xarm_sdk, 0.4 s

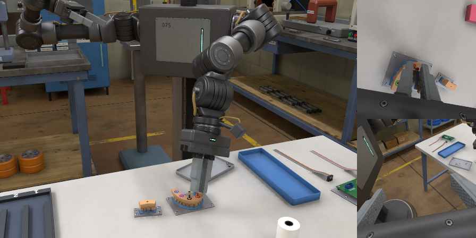R 379 -227 340, -8 90 -42, 99 13 10, 110. L 799 229 50, 46 -2 -89, 66 -66 36, 13. Camera 1464 377 480, -89 -26 -37, -28 96 0
right.set_servo_cartesian([378.7, -226.6, 339.6, 166.2, -64.4, 110.1])
right.set_gripper_position(850)
left.set_servo_cartesian([798.7, 228.7, 50.1, 158.0, -17.2, 51.4])
left.set_gripper_position(98)

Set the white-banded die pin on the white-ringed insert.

right.set_servo_cartesian([378.6, -226.7, 339.5, 166.2, -64.4, 110.1])
left.set_servo_cartesian([792.0, 227.1, 75.0, 159.4, -16.3, 51.1])
